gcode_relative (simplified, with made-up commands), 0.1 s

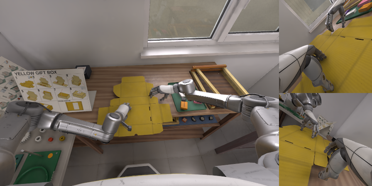R 604 -168 39, 9 40 -91, 20 89 41, 68, tips 12 9 134, 25 93 135, 6 93 135, -11 95 131. L 489 54 19, 18 0 -98, -92 36 -16, 91, tips 10 4 134, 24 -104 137, 6 -103 135, -11 -105 131. Base. Camera 127 -6 702, 63 -5 -78, -8 -100 0

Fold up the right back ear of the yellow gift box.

T1 G91 G1 X0.0 Y6.0 Z-2.3 A0.0 B0.0 C0.0 S68.6
T2 G91 G1 X-0.4 Y0.2 Z0.1 A-0.1 B-0.4 C0.2 S70.6
T2 M100 (thumb) 0.0 1.3 0.6
T2 M100 (middle) -0.2 -0.9 0.3
